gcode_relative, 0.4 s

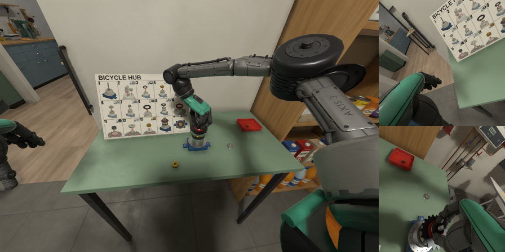R 511 -269 130, -1 0 -100, -67 -74 1, 18, tips 16 30 124, 24 63 125, 6 62 125, -10 43 56, -22 41 51. L 451 212 194, 0 0 -100, -100 0 0, 96, tips 15 12 123, 21 -106 124, 4 -106 125, -13 -107 122, -28 -104 102. Base. Camera 144 -38 448, 71 -36 -61, -41 -91 6

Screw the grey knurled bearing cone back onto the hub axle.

T1 G91 G1 X-0.1 Y0.1 Z-0.7 A0.4 B-0.3 C29.2 S23.4
T1 M100 (thumb) 0.2 -10.2 2.2
T1 M100 (index) -0.2 7.7 1.4
T1 M100 (middle) 0.0 6.8 1.4
